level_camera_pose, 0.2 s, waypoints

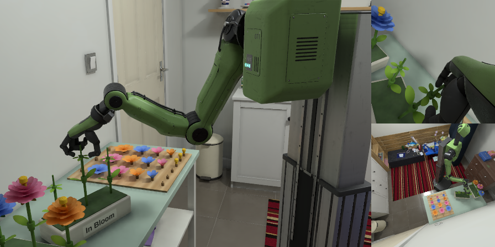R -322 410 952, -5 100 3, -100 -5 0, 24, tips 16 20 107, 17 74 108, 6 44 74, -10 40 66. Base. Camera 643, 0 30 95, 100 1 0
R419603488495600503400495500024t500500500i500500500m500500500r500500500 B500500500

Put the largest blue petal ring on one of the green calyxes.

R419602488495600503400495500026t500498499i500501500
